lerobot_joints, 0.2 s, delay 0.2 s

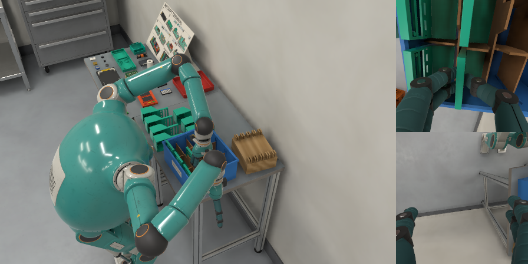R joints 106 124 -55 129 124 -100 -53, 299 -381 1042, -1 0 -100, 0 100 0, 126, tips 0 -75 146, 12 74 147, -12 74 147. L joints 140 29 -97 102 116 -67 -73, 366 -88 902, -5 -1 -100, 97 22 -6, 0, tips 0 9 145, 12 -5 146, -12 -6 146. Torso joints 394. Base. Camera -25 -1134 2201, 24 67 -70, 94 -34 0
{"right_j1.pos": 105.8, "right_j2.pos": 124.4, "right_j3.pos": -54.5, "right_j4.pos": 129.5, "right_j5.pos": 123.8, "right_j6.pos": -100.3, "right_j7.pos": -53.0, "right_grip.pos": 100, "right_thumb_x.pos": 0.0, "right_thumb_y.pos": -74.9, "right_thumb_z.pos": 145.6, "right_index_x.pos": 11.5, "right_index_y.pos": 73.6, "right_index_z.pos": 146.7, "right_middle_x.pos": -11.5, "right_middle_y.pos": 73.6, "right_middle_z.pos": 146.7, "left_j1.pos": 139.6, "left_j2.pos": 28.9, "left_j3.pos": -97.0, "left_j4.pos": 102.1, "left_j5.pos": 116.1, "left_j6.pos": -67.3, "left_j7.pos": -73.3, "left_grip.pos": 0, "left_thumb_x.pos": 0.0, "left_thumb_y.pos": 9.0, "left_thumb_z.pos": 145.0, "left_index_x.pos": 11.5, "left_index_y.pos": -4.9, "left_index_z.pos": 146.1, "left_middle_x.pos": -11.5, "left_middle_y.pos": -5.5, "left_middle_z.pos": 145.9, "t1.pos": 394.5, "forward.pos": 0.0, "left.pos": 0.0, "turn_left.pos": 0.0}

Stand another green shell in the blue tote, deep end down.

{"right_j1.pos": 105.8, "right_j2.pos": 124.3, "right_j3.pos": -54.5, "right_j4.pos": 129.4, "right_j5.pos": 123.8, "right_j6.pos": -100.3, "right_j7.pos": -53.0, "right_grip.pos": 100, "right_thumb_x.pos": 0.0, "right_thumb_y.pos": -74.9, "right_thumb_z.pos": 145.6, "right_index_x.pos": 11.5, "right_index_y.pos": 73.6, "right_index_z.pos": 146.8, "right_middle_x.pos": -11.5, "right_middle_y.pos": 73.6, "right_middle_z.pos": 146.8, "left_j1.pos": 139.5, "left_j2.pos": 28.9, "left_j3.pos": -97.1, "left_j4.pos": 102.1, "left_j5.pos": 116.0, "left_j6.pos": -67.2, "left_j7.pos": -73.3, "left_grip.pos": 16, "left_thumb_x.pos": 0.0, "left_thumb_y.pos": 19.5, "left_thumb_z.pos": 145.2, "left_index_x.pos": 11.5, "left_index_y.pos": -17.1, "left_index_z.pos": 146.5, "left_middle_x.pos": -11.5, "left_middle_y.pos": -16.6, "left_middle_z.pos": 146.3, "t1.pos": 394.4, "forward.pos": 0.0, "left.pos": 0.1, "turn_left.pos": 0.0}
